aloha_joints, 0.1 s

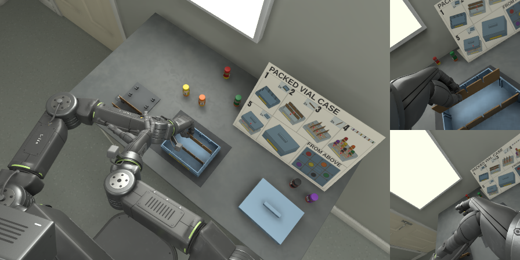R joints 129 27 -95 129 -124 61 3, 425 96 382, 28 92 -28, 89 -36 -27, 81, tips 13 -10 103, 18 89 104, 3 90 105, -11 90 102, -24 88 86. L joints 79 29 -86 100 45 -69 81, 581 25 82, 4 -21 -98, -100 -1 -4, 0, tips 13 -33 104, 19 -43 106, 5 -44 105, -8 -33 51, -17 -33 46. Torso joints 685. Base. Camera 294 -228 1093, 29 23 -93, 62 -78 0
[1.375, 0.515, -1.494, 1.739, 0.783, -1.197, 1.414, 0.00, 0.013, -0.033, 0.104, 0.019, -0.043, 0.106, 0.005, -0.044, 0.105, -0.008, -0.033, 0.051, -0.017, -0.033, 0.046, 2.257, 0.468, -1.655, 2.252, -2.159, 1.071, 0.053, 1.00, 0.013, -0.010, 0.103, 0.018, 0.089, 0.104, 0.003, 0.090, 0.105, -0.011, 0.090, 0.102, -0.024, 0.088, 0.086, 0.685, 0.000, 0.000, 0.000]

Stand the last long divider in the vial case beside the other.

[1.362, 0.511, -1.501, 1.739, 0.758, -1.190, 1.428, 0.01, 0.015, -0.045, 0.100, 0.018, -0.036, 0.103, 0.005, -0.038, 0.102, -0.008, -0.033, 0.051, -0.016, -0.033, 0.047, 2.257, 0.468, -1.655, 2.253, -2.159, 1.072, 0.053, 1.00, 0.013, -0.010, 0.103, 0.018, 0.089, 0.104, 0.003, 0.090, 0.105, -0.011, 0.090, 0.102, -0.024, 0.088, 0.086, 0.685, 0.000, 0.000, 0.000]
